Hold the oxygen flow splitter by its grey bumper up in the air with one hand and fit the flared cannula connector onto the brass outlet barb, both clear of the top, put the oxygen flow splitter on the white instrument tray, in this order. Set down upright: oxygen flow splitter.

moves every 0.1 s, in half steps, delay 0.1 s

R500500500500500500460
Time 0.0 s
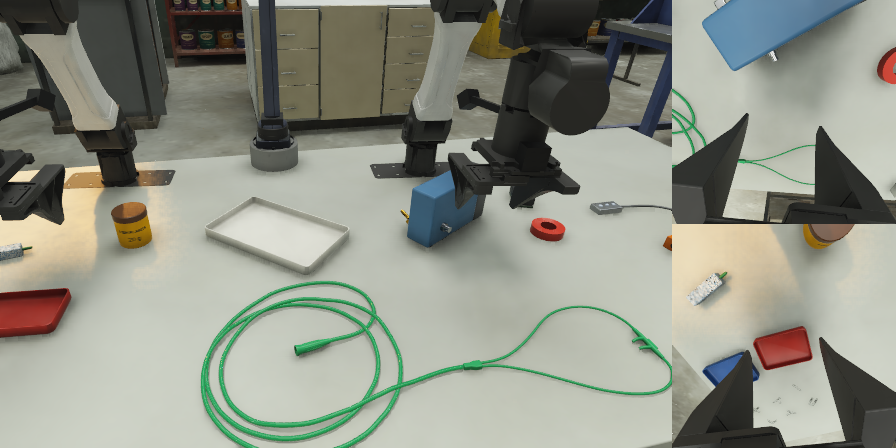C532 R406577373501600503599499511075 L553578391499600504599501511075

R515502494500506498460 L501494506498504500500
R538504487497512497460 L506486517494510501500
R569504479494524493481 L509474535489522505500
R600506472492534492500 L515460552483532506500
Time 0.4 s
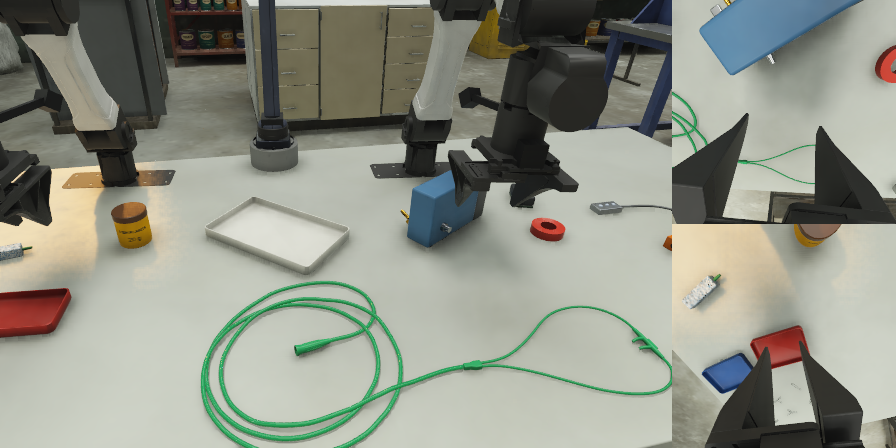C532 R410577373502600502600498506032 L553578393498600503600501507075

R618506469489540490500 L518456564479540507500
R624506468489542490500 L518462568479544505500
R621506466489544490500 L517478570481544505500
R619510465489546490500 L517492570481544507500
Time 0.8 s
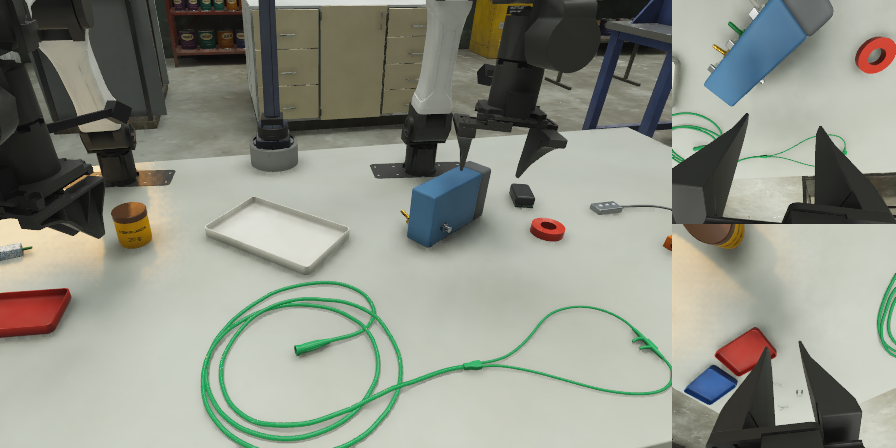C532 R430578368506600495598493481032 L556570404494599491598504481075

R618514467489544490500 L515500570481544507500
R621516466489544490500 L516506572481546507500
R621518466490544492500 L514510573481546507500
R621522466490544492500 L514512575483544508500
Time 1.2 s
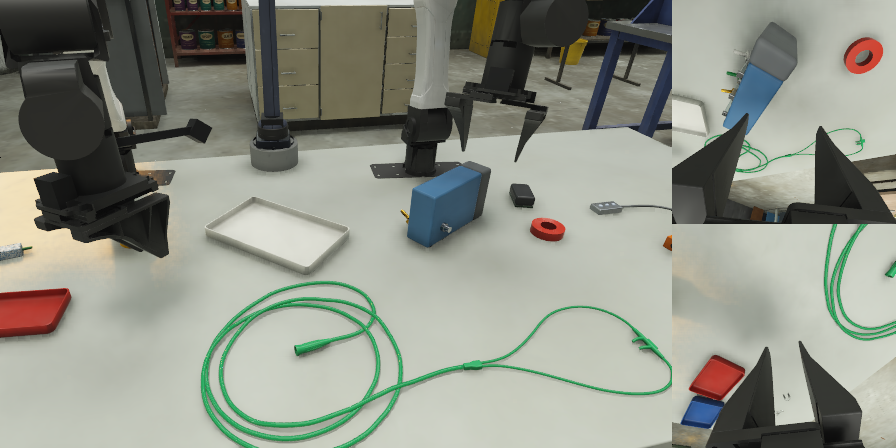C532 R452579362510598486588485454032 L559571417487598483588503453075

R618526469490544492500 L511514569485540508500
R617530472489542490500 L508512560487534507500
R613534473490542492500 L506512548491526506500
R611538475490542494500 L502510534493520504500
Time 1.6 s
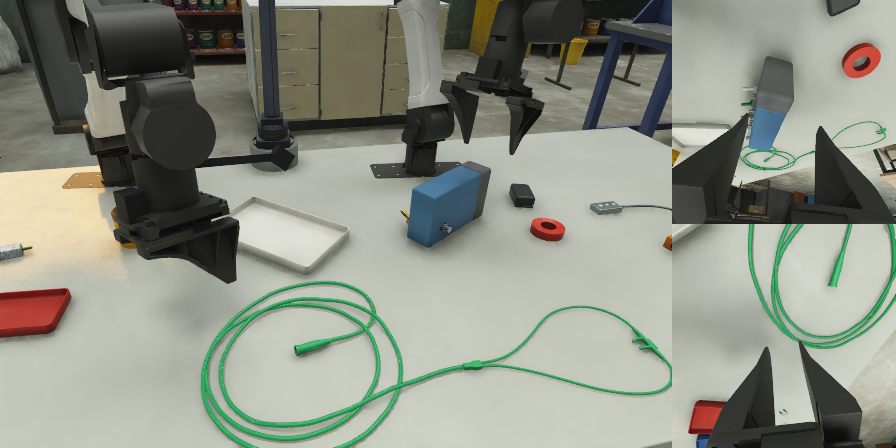C532 R473584357510597477570476433032 L562573428479595477574500433075

R602538477493540496500 L497508523497512503500
R590538480495534495500
R568534485495526497500
R548528493498518500500
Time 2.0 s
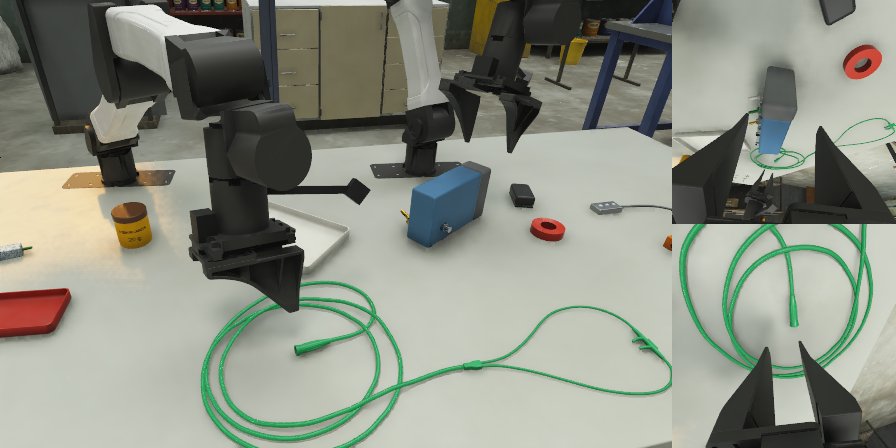C532 R493589352509594468549468419032 L562573431477594476570498428075

R525524500501512504500
hold
R499522506
hold
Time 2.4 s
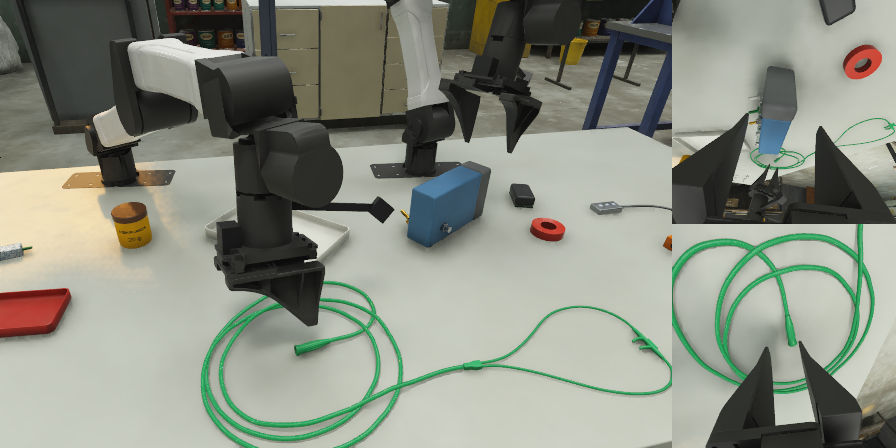C532 R497590352508594467545467417032 L562573431477594476570498428075

hold
R499510502500500502492 L495504505
R506516492500498498500 L492518502505500505500
R514518482498496492500 L487534499509500504500
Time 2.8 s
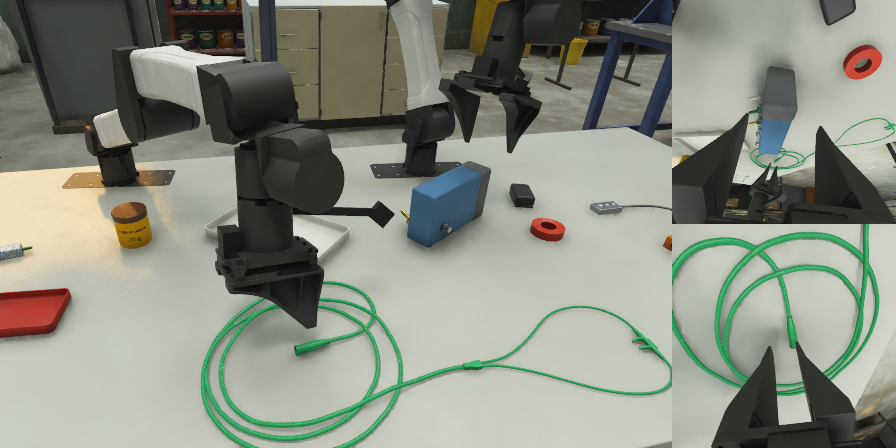C532 R496593352506595469546470416024 L562574431477594476569499428075

R518518481498494490500 L485552496512498505500
R519518477495496489500 L480560493511500503500
R513504478494498491500 L482564492
R504490485494498493500 L482566492
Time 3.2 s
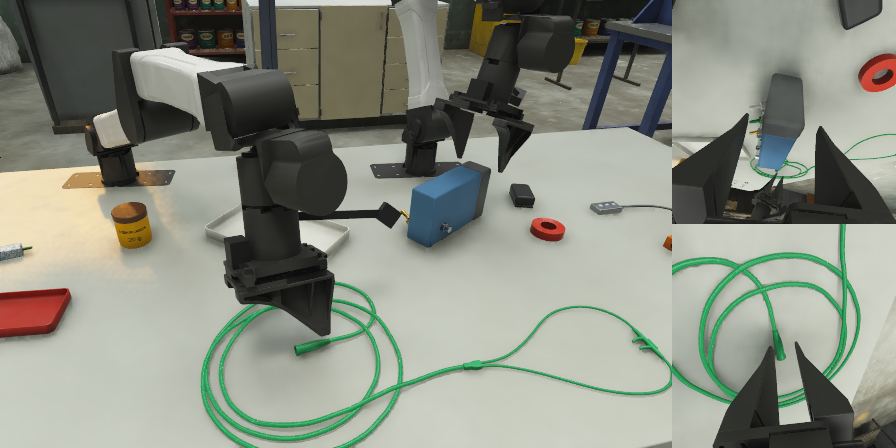C532 R500594348513593466546464419024 L559584430475595482570505428075

R500484492497498495500 L484560492504498499500
R499488496 L486552493
R501486496 L488540495
R505480495494500493492 L492530500502500500491
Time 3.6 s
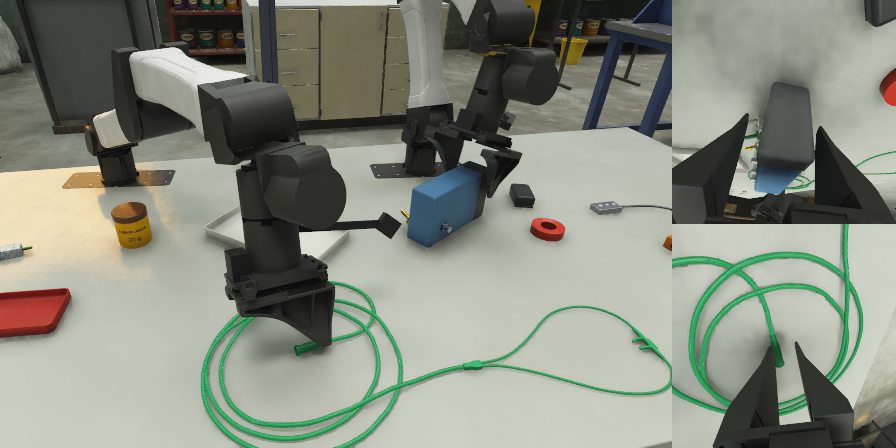C532 R500596348513593466546464419024 L557592428475595483570505429075

R505478495 L496520501
R502478493497500495484 L499512502502500500460
R503482495 L499508502502500500460
L497508505504500499460
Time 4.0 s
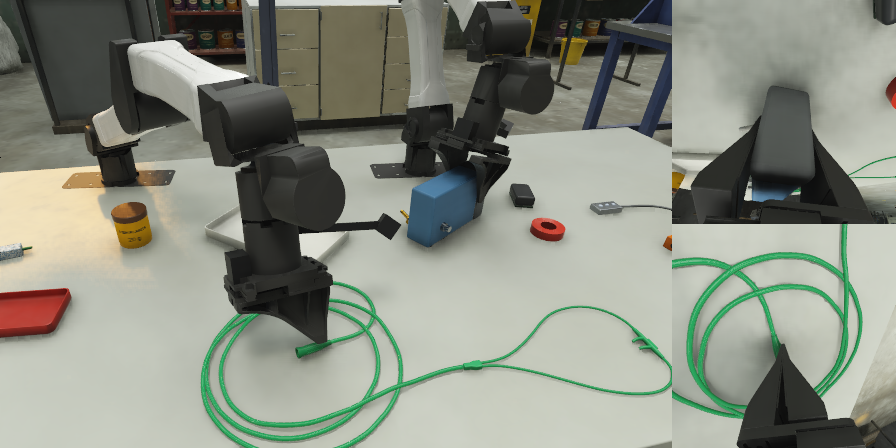C532 R500596348514593465546463419000 L557594427475595482570505429047

L497508505504500499490
L497508505504500499490
L497508505502500500490
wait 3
R503490495497500497525
R503494495
R497506497500500498500
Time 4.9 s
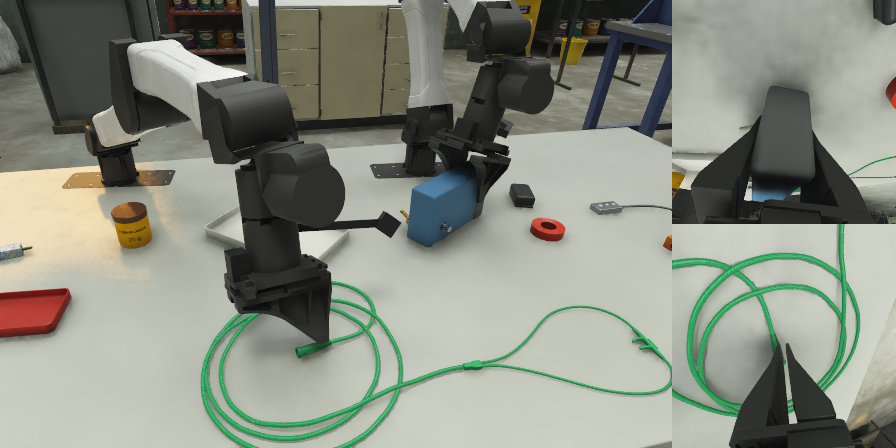C532 R500597347514592465545462419025 L557594427475595482570505429047

R494512501502500500500
R494512501502500501500
R492514502502500501500
R490522502505500503500
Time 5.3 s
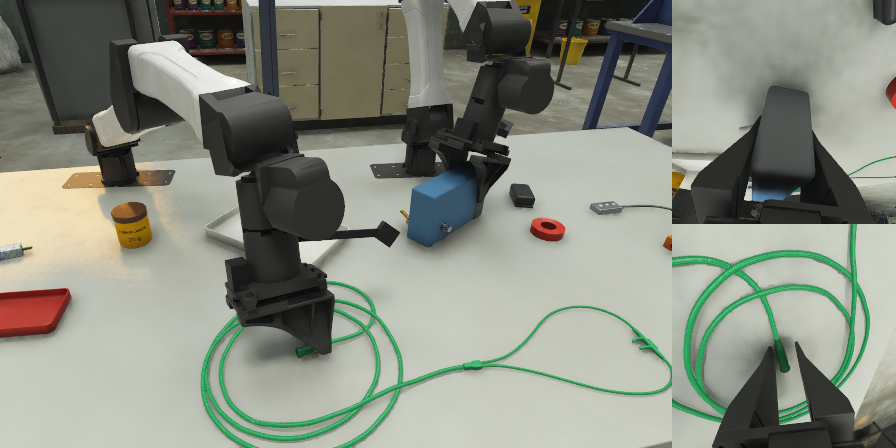C532 R499599348514593466546464419025 L557594427475595482570505429047

R489530505505500505500
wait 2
R482532500506502507493
R477534499506504507489
R475536500506504509500
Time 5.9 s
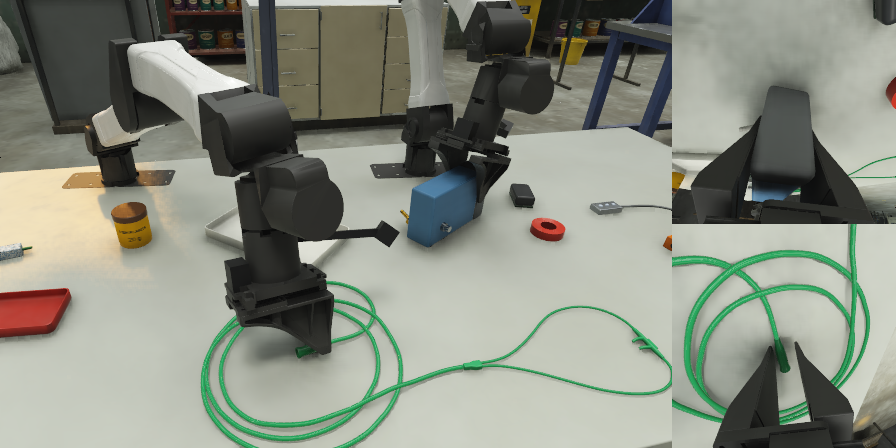C532 R499600348514593467545464419018 L557594427475595482570505429047

R476536504506502509500
R475540506507502511500
R473544507509502512486
R471546509
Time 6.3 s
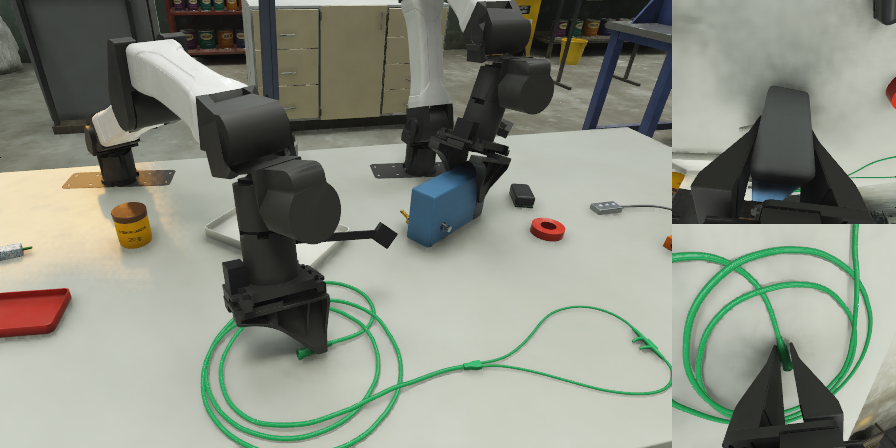C532 R499600347514593467545464418014 L557594427475595482570505429047

R471546507
hold
hold
R484494504500498502500 L490484486497502503500
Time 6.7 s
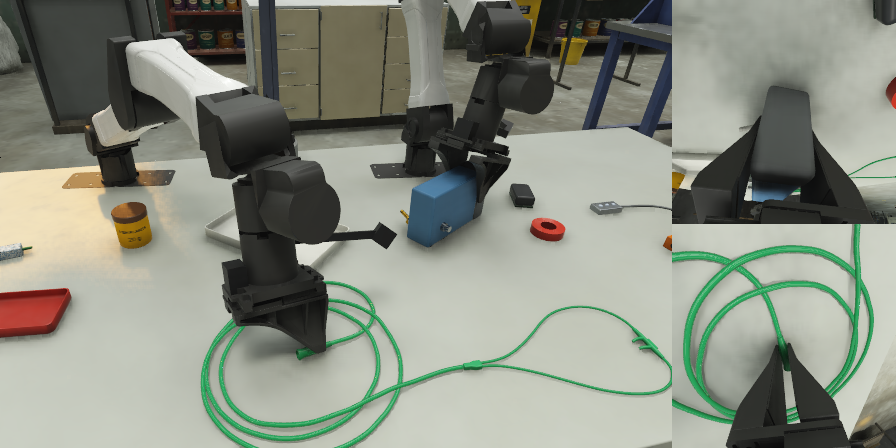C532 R499600348514593467545464418009 L557594427475595482570505429047

R494446499492492492500 L483460465491506506500
R494416499486484485500 L476430426482512509500
R495396495478478479500 L471412381468514512500
R499396494471474474500 L471414347458518514500
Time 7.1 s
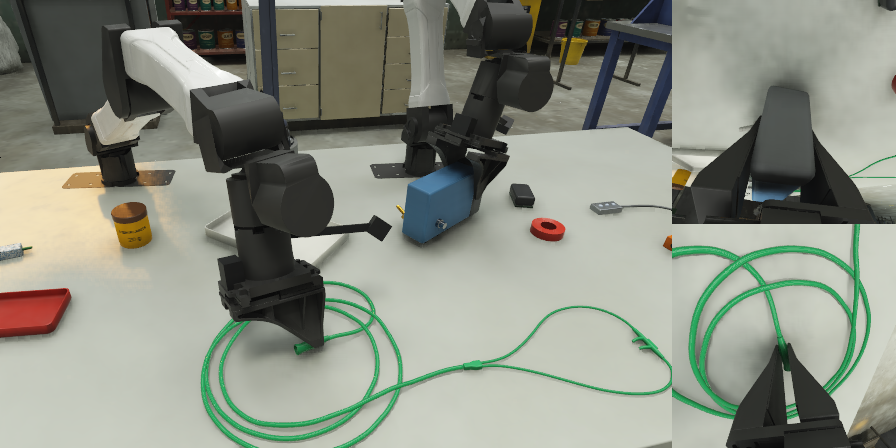C532 R498597348517593466548462421009 L555591425473595484567507426047

R499408496468470471500 L468430333456522515500
R498432499471470472500 L470446334458522514500
R494452501473470474500 L468454335461522516500
R491466504476470477500 L468454335461522516500
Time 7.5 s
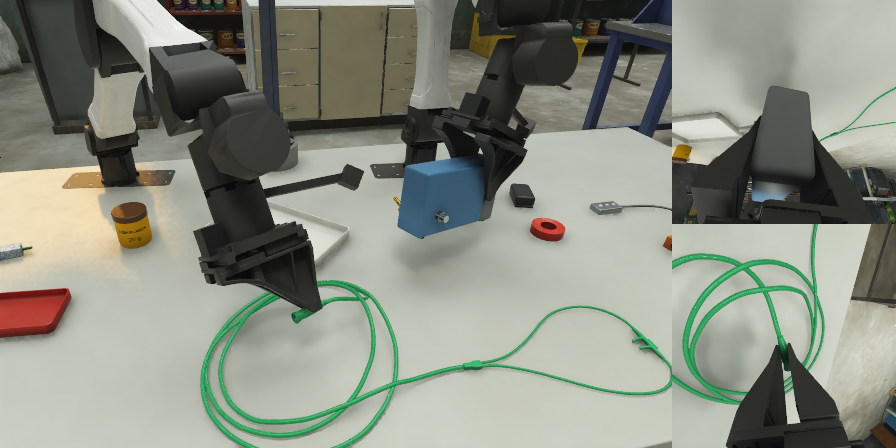C532 R497582348540580456554440441009 L551581398465589471558496418047

R489468507476470477500 L468452335459524516500
R491462504476470477500 L466448333457526517500
R491456506473470476500 L462446334457526517500
R493454504471470474500 L456444336455526517500
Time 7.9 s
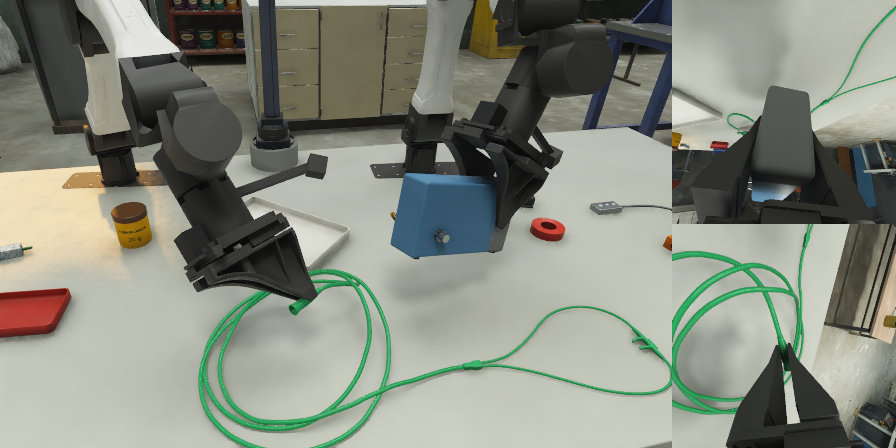C532 R496580348556569455554428457009 L548579377456583465549489414047

R491456506473470474500 L447442340453528518500
R491460506473470474500 L440440346451532520500
R492464508473470476500 L431436352451532520500
R492476508476470477500 L424434366449534521500
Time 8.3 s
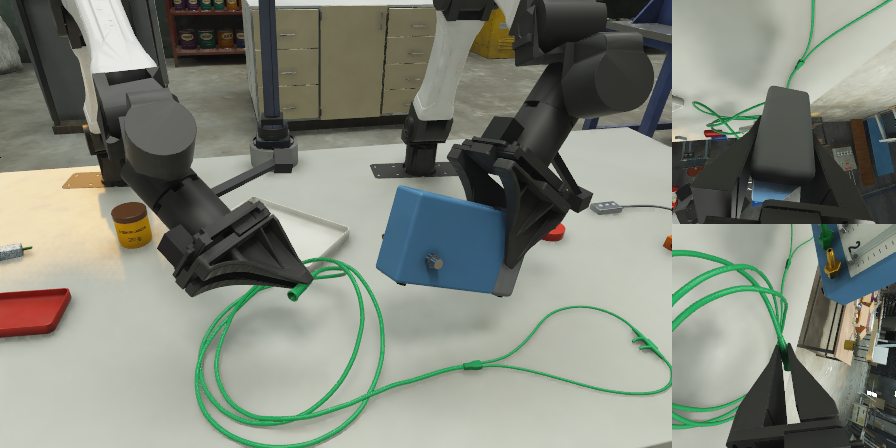C532 R494575349576550458547414482009 L542577350444572459537477410047

R492484508478470479500 L415430381447534521500
R491486506478470479500 L406428399448534523500
R491488504476470477500 L400424409448536523500
R489492505476470479500 L396422420447536521500
